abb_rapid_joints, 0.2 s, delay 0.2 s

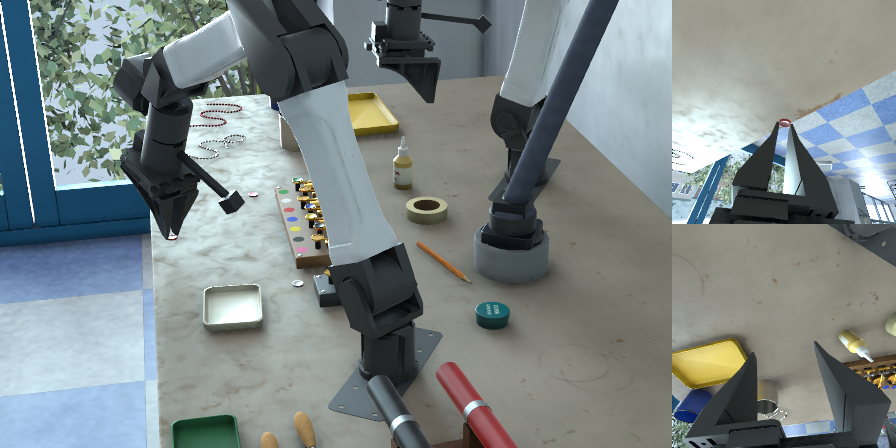R joints -8 -12 116 74 87 -42, 251 -348 115, 5 5 -100, -56 83 1, 75. L joints 23 26 92 40 90 1, 455 131 36, 35 -14 -93, 38 93 0, 14. Camera -344 1312 705, 38 -82 -43, -91 -41 -3
T_ROB_R: MoveAbsJ [-8.2,-11.7,115.9,73.6,86.9,-42.1], vmax, fine, tool0;
T_ROB_R: g_MoveTo 74.5;
T_ROB_L: MoveAbsJ [23.1,25.8,92.4,39.8,90.3,0.9], vmax, fine, tool0;
T_ROB_L: g_MoveTo 14.1;

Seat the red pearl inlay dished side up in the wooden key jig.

T_ROB_L: MoveAbsJ [31.7,27.7,83.3,52.8,91.2,0.5], vmax, fine, tool0;
T_ROB_L: g_MoveTo 12.9;
